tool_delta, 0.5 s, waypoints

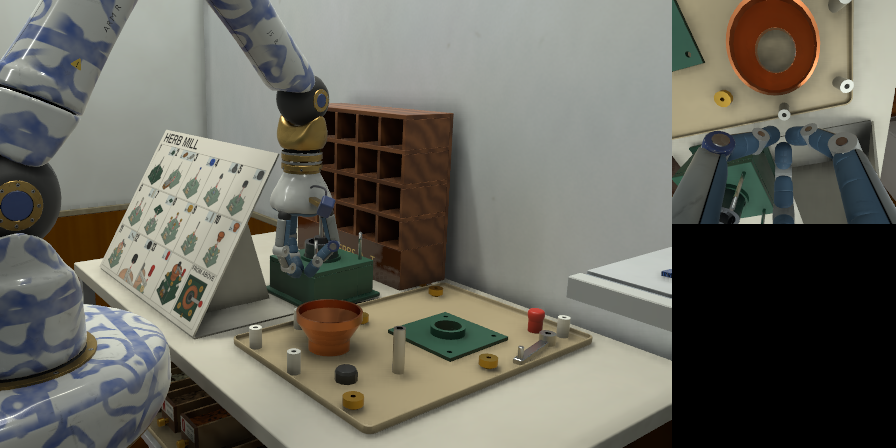R -49 301 959, -1 100 1, -100 -1 9, 7, tips 0 -13 144, 10 5 143, -9 5 143. Base. Camera 1219, 0 23 97, 100 -1 0

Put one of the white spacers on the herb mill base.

R500500517500500500519t500492503i509505504m491506504 B500500500
